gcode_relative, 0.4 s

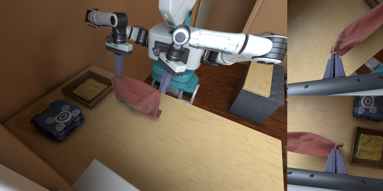R 387 -189 213, 21 0 -98, 0 -100 0, 2. L 389 68 214, 17 -12 -98, -55 -84 1, 2. Base. Camera 874 248 690, -61 -35 -71, -50 87 0

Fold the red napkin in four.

T1 G91 G1 X34.2 Y-0.1 Z-22.3 A-0.1 B-0.9 C0.0 S5.4
T2 G91 G1 X34.8 Y0.0 Z-21.4 A-0.3 B-0.4 C0.8 S4.5
